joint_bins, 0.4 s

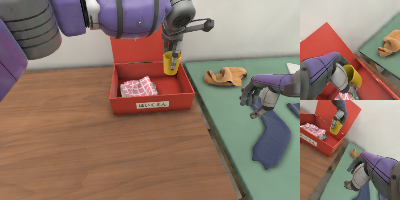R joints 138 71 -103 128 -115 63 -126, 491 -224 133, 0 0 -100, 98 17 0, 30, tips 15 24 124, 21 69 125, 4 69 125, -12 70 121. L joints 134 13 -102 72 69 -68 69, 671 -1 153, 0 0 -100, -100 -5 0, 51, tips 15 -13 124, 20 -78 125, 4 -80 125, -12 -73 121. Torso joints 329. Base. Head 9 46. Camera 193 12 430, 69 11 -72, 15 -99 0

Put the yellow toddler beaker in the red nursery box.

128 128 128 128 128 128 128 82 128 128 128 128 128 128 128 128 128 128 128 128 118 125 125 126 119 134 133 95 128 128 128 128 128 128 128 128 128 128 128 128 128 128 128 128 128 128
